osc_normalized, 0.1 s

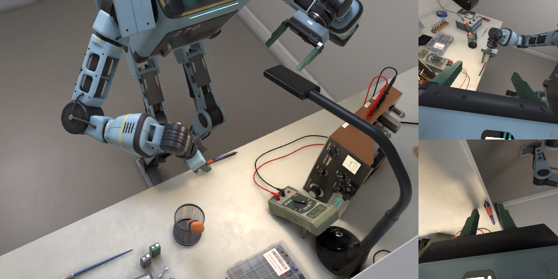R 457 -176 22, 4 51 -86, -100 8 0, 43. L 412 86 328, 16 -86 -49, -99 -17 -3, 110. Camera 1102 -701 1259, -46 38 -80, 52 85 10

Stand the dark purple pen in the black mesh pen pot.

[0.000, 0.000, 0.000, 0.003, 0.003, -0.003, 0.23, 0.000, 0.000, 0.000, 0.000, 0.000, 0.000, -1.00]
